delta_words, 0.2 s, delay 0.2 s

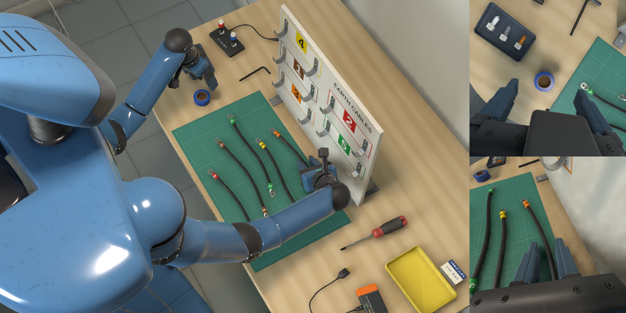R 171 1763 999, -28 57 77, 94 0 34, 28. L -137 1666 1243, 19 96 19, 77 -3 -64, 94. Base. Camera 2544, -2 86 50, 100 2 0

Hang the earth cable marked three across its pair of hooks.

R right 0 tipaway 0 close 27 L right 0 B500500500
